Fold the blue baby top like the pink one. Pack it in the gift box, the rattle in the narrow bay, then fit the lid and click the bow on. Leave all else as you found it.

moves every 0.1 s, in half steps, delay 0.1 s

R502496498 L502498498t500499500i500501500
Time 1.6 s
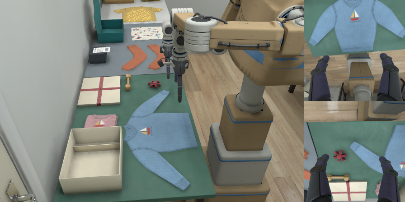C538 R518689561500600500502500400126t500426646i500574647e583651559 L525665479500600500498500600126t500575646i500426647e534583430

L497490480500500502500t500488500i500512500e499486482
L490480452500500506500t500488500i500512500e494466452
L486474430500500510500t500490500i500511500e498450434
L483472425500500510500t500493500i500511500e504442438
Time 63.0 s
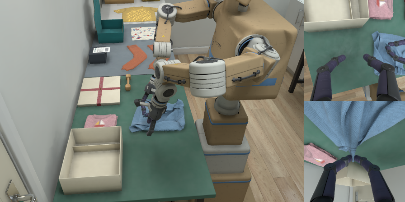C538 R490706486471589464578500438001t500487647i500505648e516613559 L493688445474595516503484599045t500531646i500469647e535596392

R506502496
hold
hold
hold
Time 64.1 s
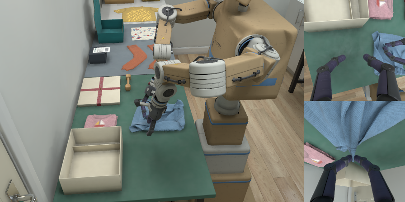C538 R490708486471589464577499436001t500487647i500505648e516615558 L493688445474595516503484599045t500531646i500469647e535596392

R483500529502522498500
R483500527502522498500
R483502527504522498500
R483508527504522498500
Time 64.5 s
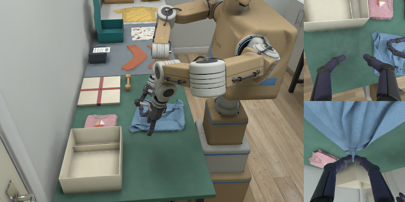C538 R486708492467590470566499425001t500487648i500505648e516616559 L493688445474595516503484599045t500531646i500469647e535596392

R483512525502522498500
R483516525502522498500
R483516525502522498500
R483516523502522498500
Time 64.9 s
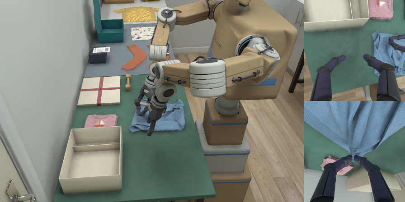C538 R481712497465591477553499415001t500487648i500505648e516619559 L493688445474595516502484599045t500531646i500469647e535596392

R483518523502522498500
R487524522502522498500
R489532522502522496500
R489534520502522496500
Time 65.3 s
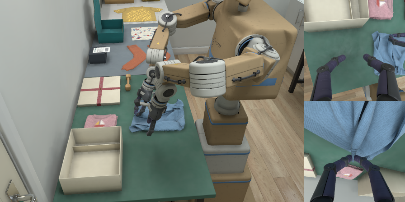C538 R477717502464592484538499408001t500487648i500505648e517623557 L493688445474595516503484599045t500531646i500469647e535596392

R491532518502520498500
R496520512t500512495i500484492
R500506506500504500500t500511495i500485493
hold
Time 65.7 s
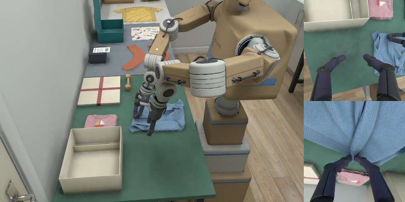C538 R475723504464593490528500404001t500487648i500505648e519629555 L493688445474595516503484599045t500531646i500469647e535596392

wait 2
Rt500509496i500488494
Rt500500498i500501497
Rt500490499i500515499
Rt500487499i500520499
Rt500488500i500518500
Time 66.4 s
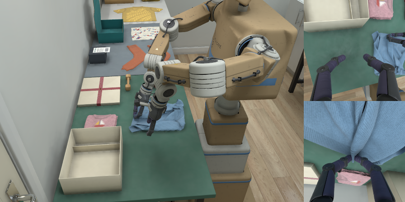C538 R475723504464593490527500404007t500485646i500508646e519629554 L493688445474595516503484599045t500531646i500469647e535596392

Rt500495500i500510500
hold
Ri500501500
R502490504
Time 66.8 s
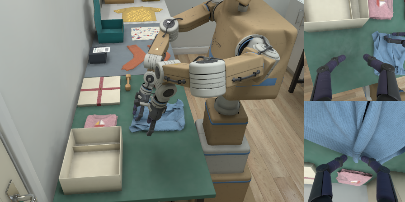C538 R475723504464593490527500404035t500474646i500525646e519629554 L493688445474595516503484599045t500531646i500469647e535596392

R504478504500502500500
R504468506
R504468508500504500500
R504468508
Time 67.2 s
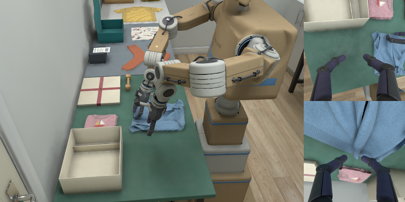C538 R476719505464593490526500404035t500474646i500525646e518626556 L493688445474595516503484599045t500531646i500469647e535596392

R506468506500504500500
R509464518500504498500e490472512
R511462538500506496500
R514460552502508494500
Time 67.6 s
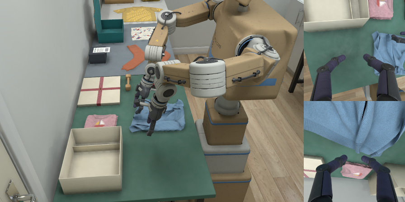C538 R477712508464593491523500403035t500474646i500525646e517622558 L493689445474595516503484599045t500531646i500469647e535596392

R514458556502508492500
R514458556502508492500
R514458558502508492500
R514470556502508494500
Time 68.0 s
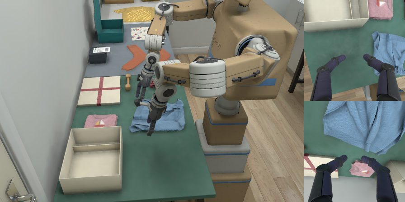C538 R479704519468594494518499402035t500474646i500525646e513615569 L493688445474595516503484599045t500531646i500469647e535596392

R512488556502510494500
R508502556500512494500
R508506558500514494500e499500536
R508506558502514494500
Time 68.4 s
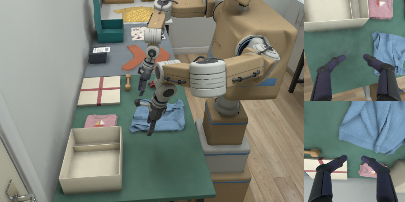C538 R481702530471596496510499400035t500474646i500525646e512613579 L493688445474595516503484599045t500531646i500469647e535596392

R508504556502512496500
R510504546500510496500
hold
R502498506
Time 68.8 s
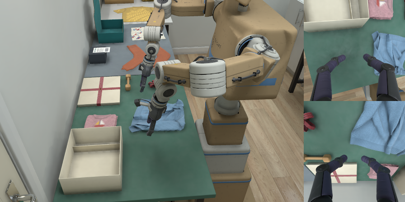C538 R483704540474597499502499400035t500474646i500525646e513613587 L493688445474595516503484599045t500531646i500469647e535596392

hold
hold
R502498502
R502498502500498500500t500505500i500496500
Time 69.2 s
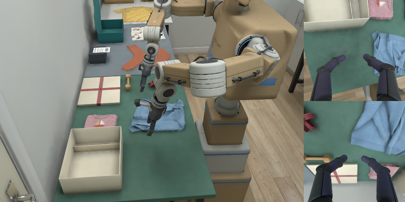C538 R483704540474597499502499400035t500474646i500525646e513613588 L493688445474595516502484599045t500531646i500469647e535596392

R504504504500486500500t500505499i500494499
R504508504502472500500t500503500i500496500
R504510504502464500500t500505498i500493498
R506510504500464500500t500499500i500501500
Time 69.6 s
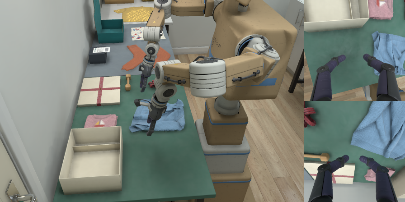C538 R483705540475597496515500401026t500478646i500521646e513613589 L493688445474595516503484599045t500531646i500469647e535596392

R506510504500464500500t500499501i500501501
R506510504500464498500
R504510504500464498500
R504512504500464500500
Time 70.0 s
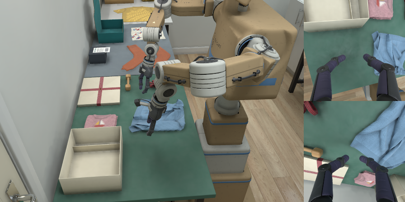C538 R484708541478597490541500409026t500478646i500521647e514614592 L493688445474595516503484599045t500531646i500469647e535596392

R506510504500464500500e500498504
R506510504500466500500
R504510504500466500500
R504510504500464500500
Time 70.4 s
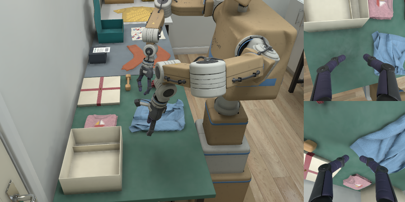C538 R484711541481597485563501423026t500478646i500521647e514614595 L493688445474595516503484599045t500531646i500469647e535597392

R504510502500464500500
R504510504502464500500
R504510504502464498500
R504510502500464498500
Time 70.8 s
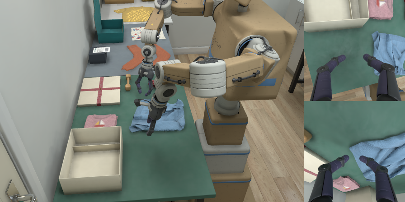C538 R485714542486597482582501443026t500478646i500521647e514615596 L493688445474595516502484599045t500531646i500469647e535597392

R506510502500464500500
R506510502500464500500
R504510504502466500500
R504510504502464500500
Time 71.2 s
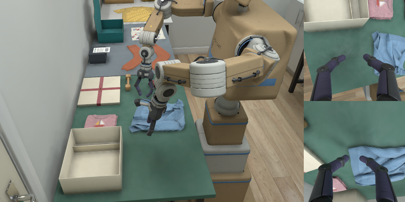C538 R486717542492598479594500466026t500478646i500521647e514615595 L493688445474595516503484599045t500531646i500469647e535597392

R504510502500466500500
R504510502500468500500
R504514502500478500500
R504516502
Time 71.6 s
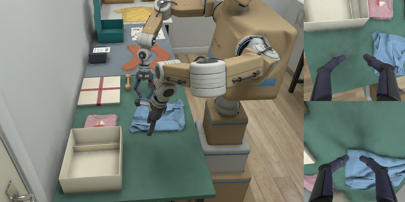C538 R486719542498598479599500490026t500478646i500521647e514616593 L493688445474595516503484599045t500531646i500469647e535597392

R504518502
R502516502
R502516502
R502516500
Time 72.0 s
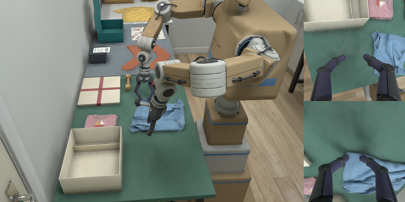C538 R486724542498598479600500491026t500478646i500521647e514619591 L493688445474595516503484599045t500531646i500469647e535597392

hold
R502502502
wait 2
Rt500506499i500496500
R500502502
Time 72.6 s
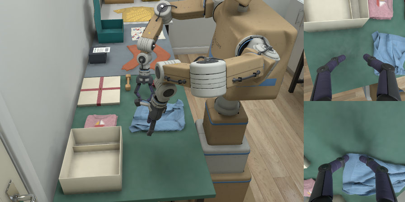C538 R486725542498598479600500492026t500478646i500520646e514620591 L493688445474595516503484599045t500531646i500469647e535597392

R498502502t500505500i500496500
R498502504t500504500i500496500
R498502504t500504501
Rt500504500i500497501
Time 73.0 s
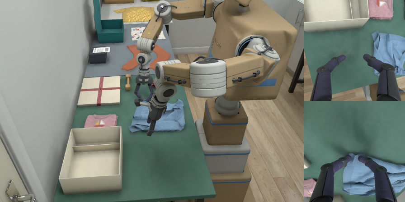C538 R486725542498598478600500492015t500485646i500516646e514621590 L493688445474595516503484599045t500531646i500469647e535597392

R500502504t500505500i500497501
Rt500505500i500496501
R500502502t500505500i500496500
R498502502t500505500i500496500
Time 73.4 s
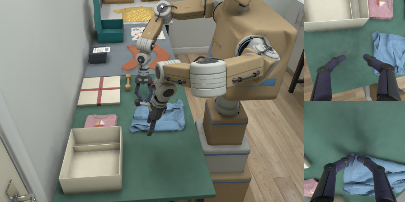C538 R485725542498598478600500492006t500491646i500513646e514621590 L493688445474595516503484599045t500531646i500469647e535597392

Rt500505500i500496500
R500504504t500505500i500501500
Rt500502499i500498499
Rt500505497i500492497
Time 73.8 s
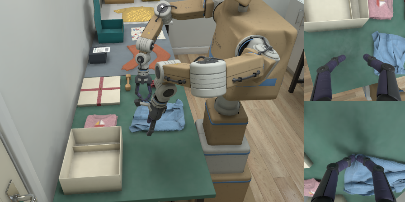C538 R484725542498598478600500492001t500495647i500513647e514621590 L493688445474595516503484599045t500531646i500469647e535597392

Rt500507496i500487496
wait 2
R502502504t500511495i500483494
Rt500515492i500477489
R502500504
R502498504i500477489
R502494502
R504490502
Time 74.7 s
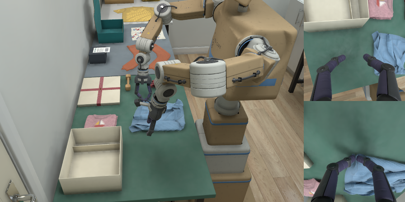C538 R484725542498598479600500492000t500495646i500512646e514621590 L493688445474595516503484599045t500531646i500469647e535597392

R504484502t500513493i500480491
R502478502t500509496i500487495
R502472502t500507497i500489496
R502472502
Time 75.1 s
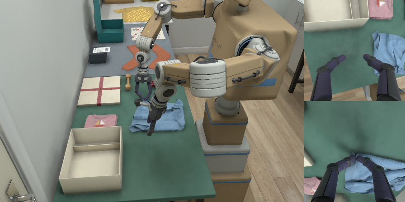C538 R484722542498598479600500491000t500495646i500512646e514619590 L493688445474595516503484599045t500531646i500469647e535597392

R502480502
hold
hold
hold
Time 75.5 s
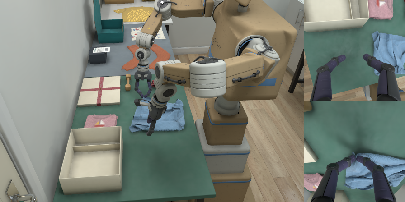C538 R484719542498598479600500491000t500495646i500512646e514616592 L493688445474595516502484599045t500531646i500469647e535597392

hold
R496500502500502500500
R488504504500506500500
R486506504500506500500
R486504504500506500500
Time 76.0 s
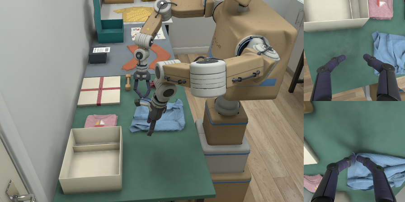C538 R482720542498598479599500489000t500495646i500512646e513617591 L493688445474595516503484599045t500531646i500469647e535597392

R484504505500506500500
R484504505500508500500
R484504503500508502500
R484500501500508502500
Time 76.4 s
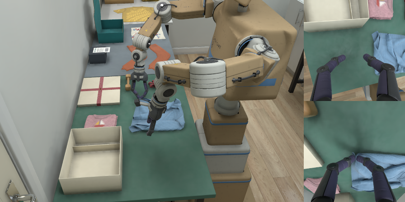C538 R478721543497598479599500484000t500495646i500512646e513619589 L493688445474595516503484599045t500531646i500469647e535597392

R482500501500510500500
R482500501500510500500
R490498502
hold
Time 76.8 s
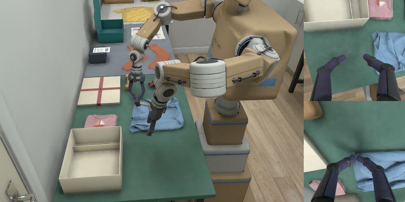C538 R474722543496598479597500478000t500495646i500512646e513620586 L493688445474595516503484599045t500531646i500469647e535597392

hold
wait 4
R504490494498496500500
R506484488496492500500
R507480484494492502500
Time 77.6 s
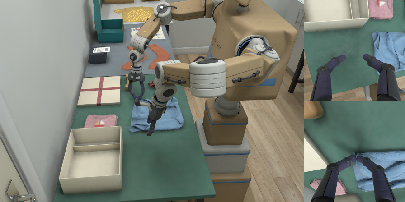C538 R474721542496598479598500479000t500495646i500512646e513620586 L493688445474595516503484599045t500531646i500469647e535597392

R507482484494492502500
R507488478
R505494474
R505498470
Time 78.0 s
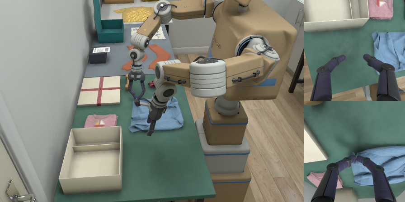C538 R475718537496597476599500484000t500495646i500512646e513619585 L493688445474595516503484599045t500531646i500469647e535597392

R505498470
R507502474
R505506478500500500500
R505508478
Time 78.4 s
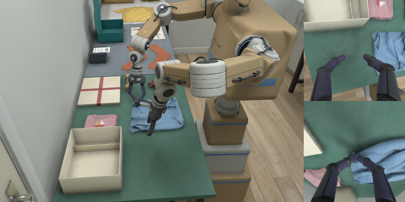C538 R476719532496597476599500484000t500495646i500512646e513620581 L493688445474595516503484599045t500531646i500469647e535597392

R505510480
R503514482
R503518484
R502512492
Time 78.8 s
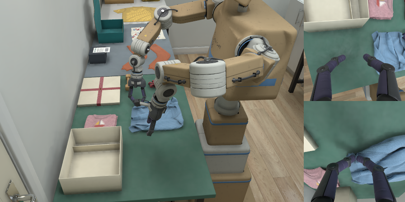C538 R476722527497597476599500484000t500495646i500512646e513623576 L493688445474595516503484599045t500531646i500469647e535597392

hold
hold
hold
hold
R502500506
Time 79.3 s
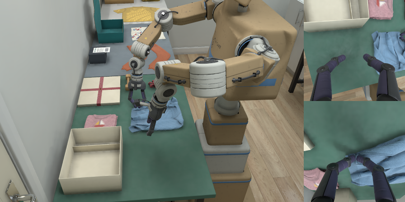C538 R476723525496597476599500484000t500495646i500512646e514624574 L493688445474595516503484599045t500531646i500469647e535597392

R502500510
R502500510
hold
hold
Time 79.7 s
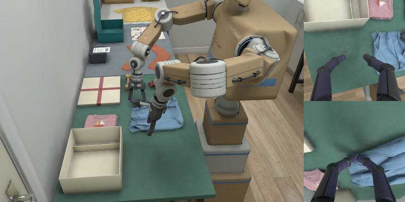C538 R476724526496597476599500484000t500495646i500512646e514624575 L493688445474595516503484599045t500531646i500469647e535597392

R504498502
hold
Rt500505497i500491497
Rt500495499i500499499
Rt500485500i500509500
Rt500482500i500513500
Ri500514501
